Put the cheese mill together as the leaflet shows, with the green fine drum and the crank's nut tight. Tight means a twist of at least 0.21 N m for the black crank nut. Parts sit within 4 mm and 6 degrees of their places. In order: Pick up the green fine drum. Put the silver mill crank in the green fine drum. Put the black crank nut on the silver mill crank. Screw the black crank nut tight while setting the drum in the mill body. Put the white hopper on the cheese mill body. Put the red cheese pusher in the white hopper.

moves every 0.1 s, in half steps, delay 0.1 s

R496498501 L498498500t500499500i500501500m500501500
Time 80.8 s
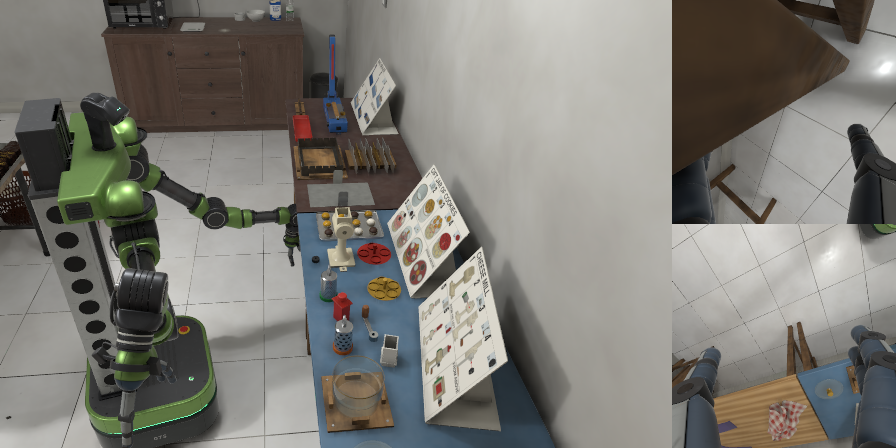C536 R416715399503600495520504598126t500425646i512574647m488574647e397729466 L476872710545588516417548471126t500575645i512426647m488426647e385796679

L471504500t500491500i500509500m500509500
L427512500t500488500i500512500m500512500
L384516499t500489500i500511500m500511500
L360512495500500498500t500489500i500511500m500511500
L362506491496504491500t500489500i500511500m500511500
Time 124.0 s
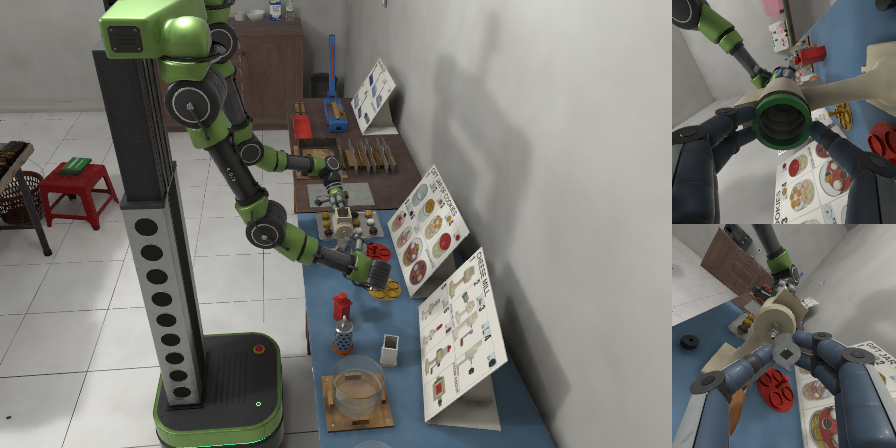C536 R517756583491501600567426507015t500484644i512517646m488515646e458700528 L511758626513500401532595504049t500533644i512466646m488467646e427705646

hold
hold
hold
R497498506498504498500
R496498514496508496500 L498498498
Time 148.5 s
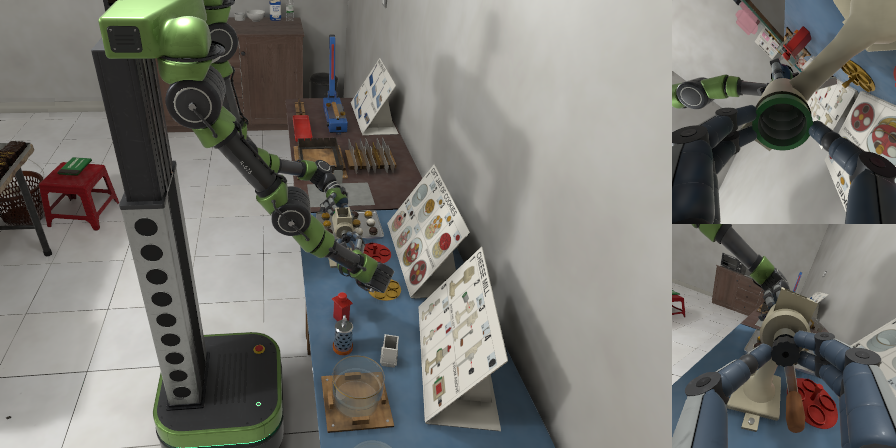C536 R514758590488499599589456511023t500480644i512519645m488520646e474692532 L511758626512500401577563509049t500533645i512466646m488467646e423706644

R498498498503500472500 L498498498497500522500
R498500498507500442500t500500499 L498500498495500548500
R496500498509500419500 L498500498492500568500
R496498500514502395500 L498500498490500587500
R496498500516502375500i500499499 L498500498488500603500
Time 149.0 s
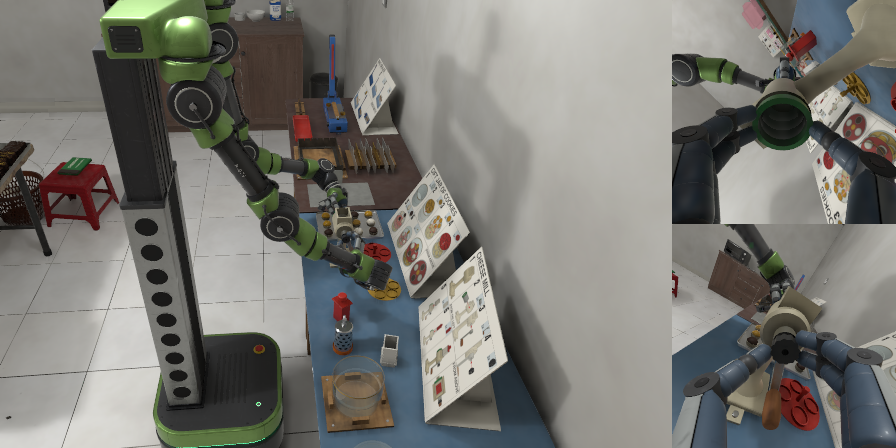C536 R514758590487500599571430509024t500479643i512520645m488520646e460699531 L511758626512499401559581507049t500533645i512466646m488467646e425705645

R498498500518502361500 L498500498487500615500
R498498498519502355500t500501500i500498499 L498500498486500621500
R498498498519502353500 L498500498486500623500
R500500498519502353500t500498503i500500502m500498501 L498500498486502623500
R500500498518502357500t500495502i500499502m500496500 L498500498486502619500
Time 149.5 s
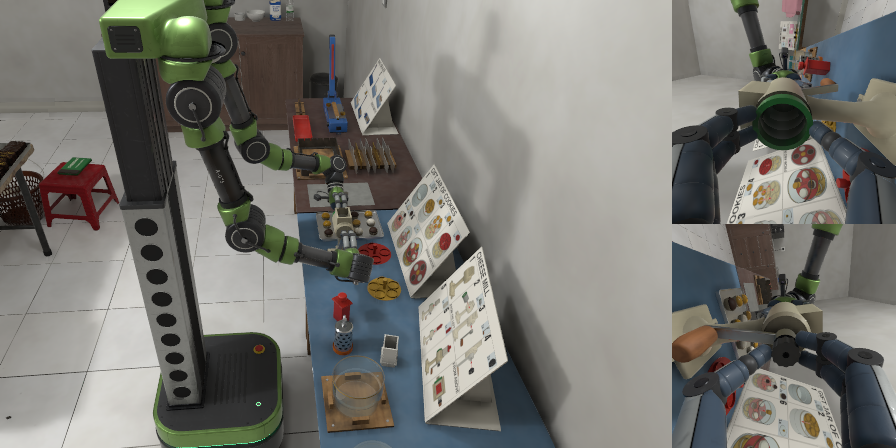C536 R514758590487499599493400498023t500480643i512519645m488520646e442705529 L510758626513499401491600498049t500533645i512466646m488467646e434703648

R502500498518504363500 L498498498487502613500
R502502496509504424500i500496500m500495500 L498498498493502564500
R500504496497504506500i500496500 L498498498500502496500
R498502498489502579500t500512496i500492497m500492497 L500498498508502434500
R498502498484502621500t500525490i500483493m500482492 L500498498514500399500
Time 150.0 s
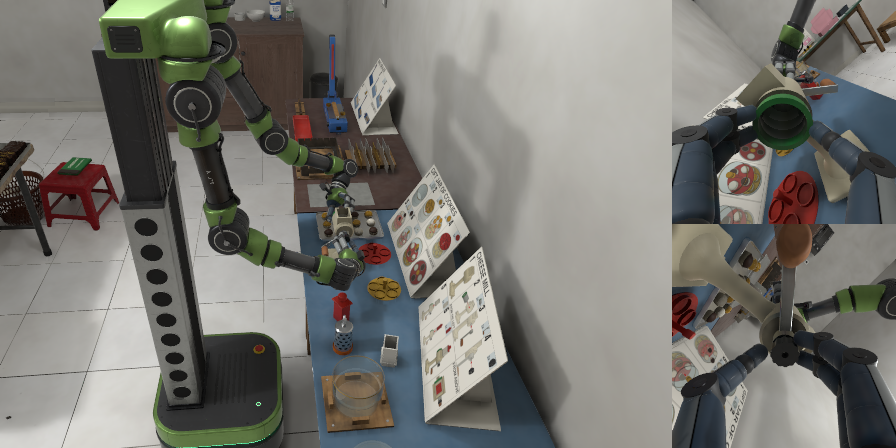C536 R514758590486499599435425491026t500475645i512517647m488518647e434706529 L510758626512500401441580493049t500533645i512466646m488467646e445699653

R500500498480502639500t500533484i500477489m500474487 L500496498515500385500
R502500498479500647500t500528486 L498496498516500379500
R500500496479498649500t500528486i500478490m500473488 L498496498516500379500
R500500496477498650500m500473487 L498496498516498379500
R500500496478498640500t500515495i500488496m500486495 L498498498515498387500
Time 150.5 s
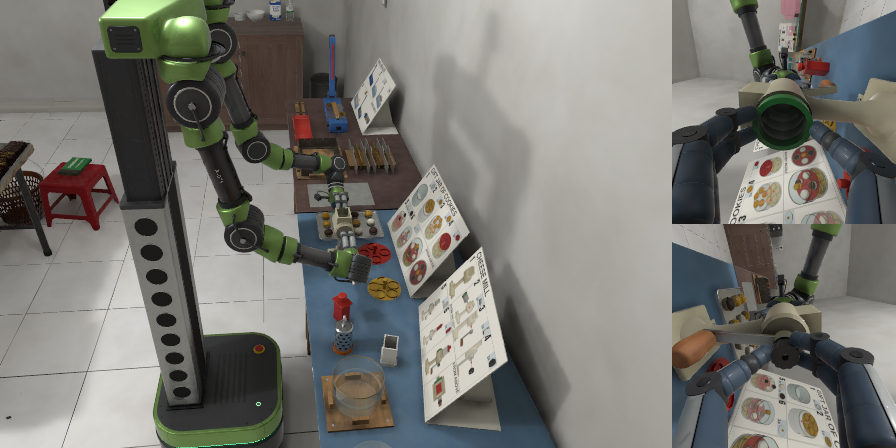C536 R514758591488498599523403501017t500482643i512514645m488517646e450703530 L510758626511500401517599502049t500533645i512466646m488467646e429704646

R500500496480496622500t500499500i500499500m500499500 L498498498513498401500
R500500496484496607500t500498500i500501500m500501500 L500500498512498413500
R500500498489498579500t500497500i500502500m500502500 L500500498508498434500
R500500498495498524500i500501499 L498500498502498482500
R498500500504498468500 L498500498495498528500
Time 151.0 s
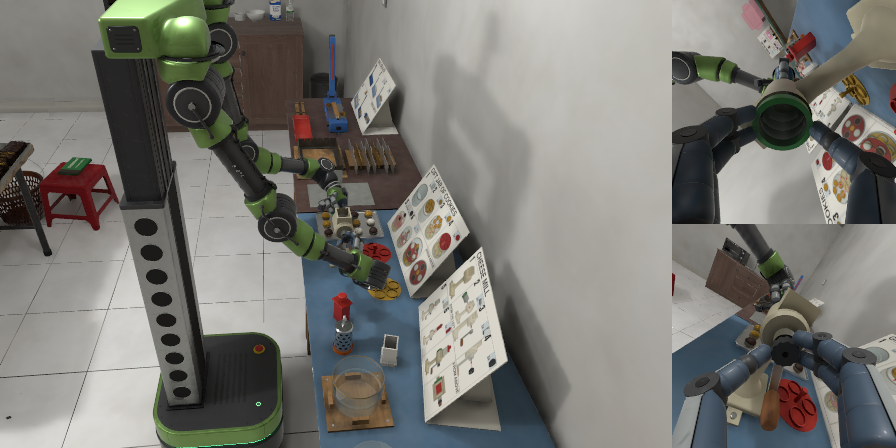C536 R514758590488499599583445509023t500479644i512518646m488519647e468695531 L511758626512500401571570509049t500533645i512466646m488467646e423706644

R496500500509498424500 L498500498490500565500
R496498500514500393500t500501500i500498499 L498500498488500589500
R496498498517502371500t500502500 L498500498488500607500
R496498498518502359500 L498500498487500617500
R496498498519502355500t500502500i500496499 L498500498486500621500
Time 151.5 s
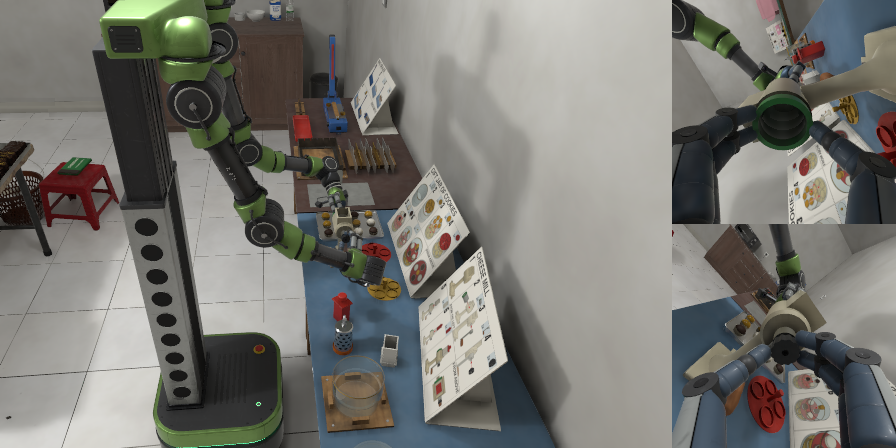C536 R515758590487499599546411505024t500479644i512520646m488519647e454701530 L510758626512499401536593504049t500533645i512466646m488467646e427705646

R498498498519502353500 L498500498486500623500
R500500498519502353500t500504499i500496499m500493498 L498500498486502623500
R502500498518504357500t500517494i500488496m500483494 L498500498486502619500
R502502498514504375500t500528486i500480492m500475489 L498498498488502605500
R502502496506504448500t500529485i500480492m500475489 L498498498495502546500
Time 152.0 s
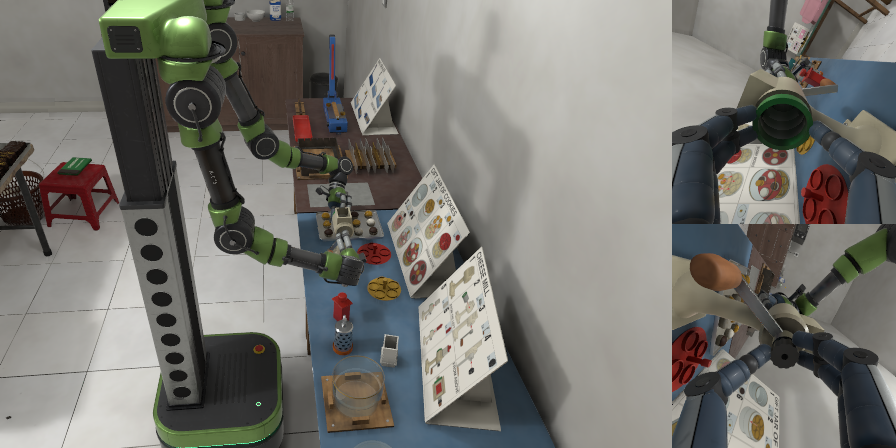C536 R514758591486499599441420490018t500481644i512515645m488517646e434706529 L510758626513500401448585493049t500533645i512466646m488467646e446699653

R500502496495504530500t500529485i500480491m500474488 L498498498503502476500
R498500498487502593500m500473488 L498498498511502423500
R498498498483502627500 L500498498514500395500
R500498496480502641500 L500496498516500383500
R500500496477500648500 L498496498516500379500
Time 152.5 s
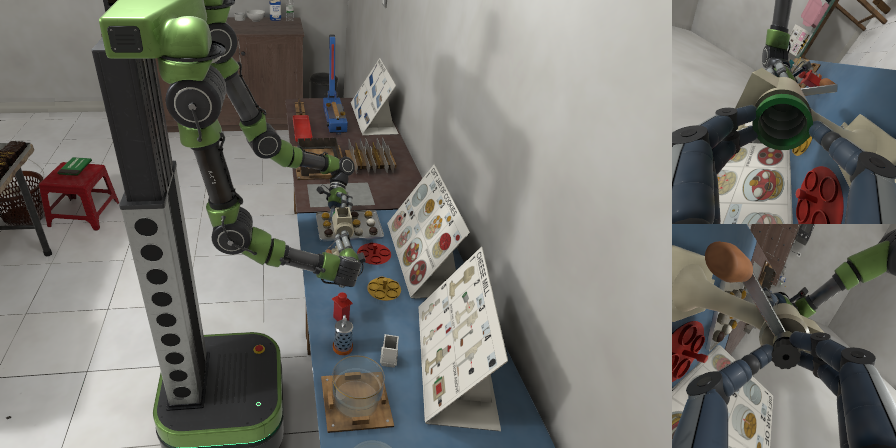C536 R514758591487498599469405494016t500482643i512514644m488517646e439705529 L510758626512500401471596496049t500533645i512466646m488467646e437702650

R500500496477498650500 L498496498516500377500
R500500496477498648500t500524488i500483493m500477490 L498496498516498379500
R500498496480498635500t500510496i500493498m500490497 L498498498515498389500
R500498496483496617500t500499500i500501500m500501500 L498498498513498405500
R500500496484496603500t500498500i500501500m500502500 L500498498512498417500
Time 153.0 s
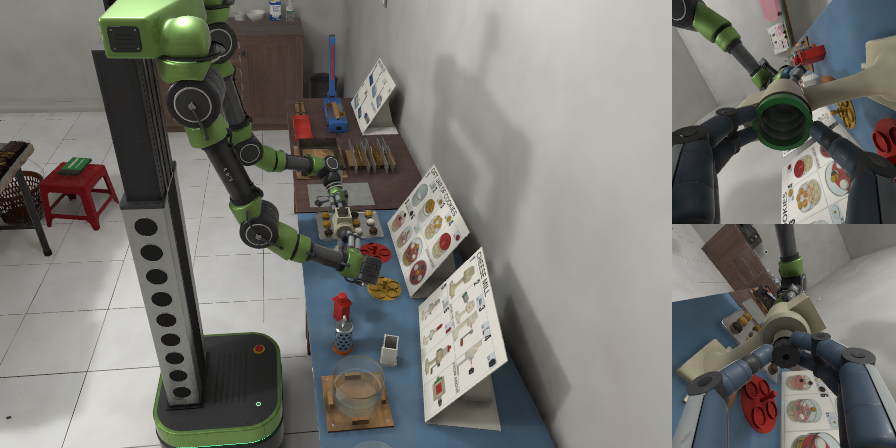C536 R514758591489498599562422506018t500482643i512515645m488518647e460699531 L510758626512500401551586506049t500533645i512466646m488467646e425705645

R500500498488496565500t500498500i500501500m500502500 L500500498506498448500
R500500498497498506500 L500500498500498496500
R498500498505500454500i500500499 L498500498493498540500
R498500498510500413500 L498500498490500573500
R496500500513500387500 L498500498487500595500
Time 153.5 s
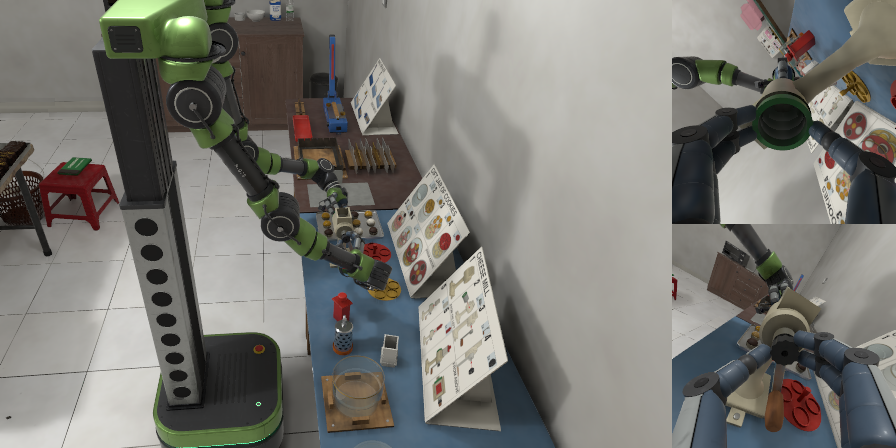C536 R514758590488499599574434509024t500479643i512519645m488520647e461698531 L511758626512500401562578508049t500533645i512466646m488467646e424705644

R496498500517500367500i500497499 L498500498487500611500
R496498500518502359500i500497499 L498500498486500619500
R498498498519502355500i500496499 L498500498486500623500
R498500498519502353500 L498500498486502623500
R500500498519502355500t500495502i500503502m500495500 L498500498486502621500
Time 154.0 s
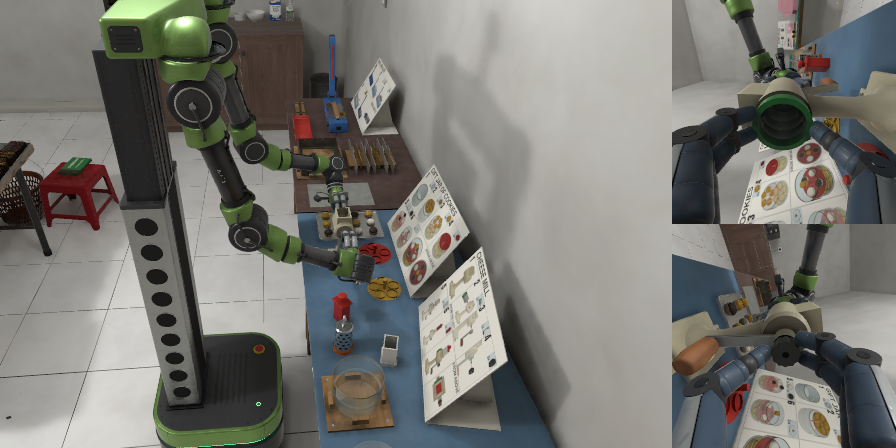C536 R514758591487499599502400499023t500479643i512519645m488520647e444704529 L510758626513499401498600499049t500533645i512466646m488467646e433704648

R500500498518504359500i500505502 L498500498486502619500
R502502496514506379500m500495500 L496498498488502603500
R502504496509506419500t500509497i500494498m500494497 L498498498492502570500
Rt500523491i500482494m500485493 L498498498
Rt500533484i500473489m500476488
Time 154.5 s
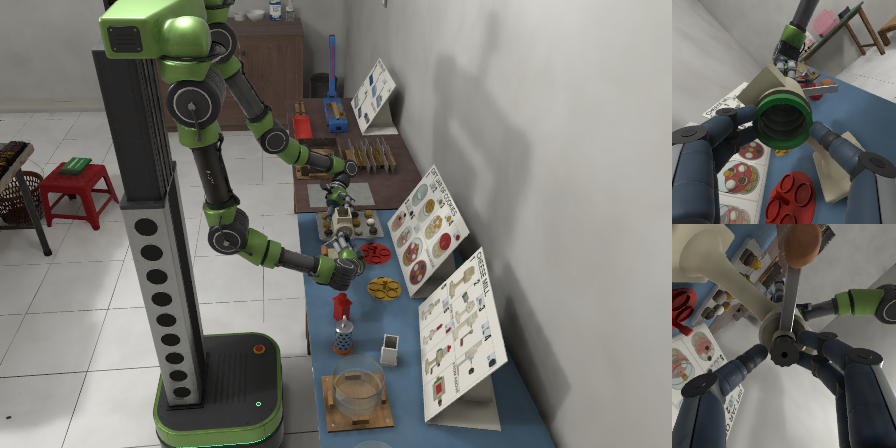C536 R515758591486500599423437489026t500476645i512521646m488517647e432706529 L510758626513500401431572491049t500533645i512466646m488467646e450697654

Rt500526487m500475488
Rt500526486i500475489m500473487
Rt500526487
R498502496500500504500 L498498498500500498500
R496502498496500534500 L498498498503500472500
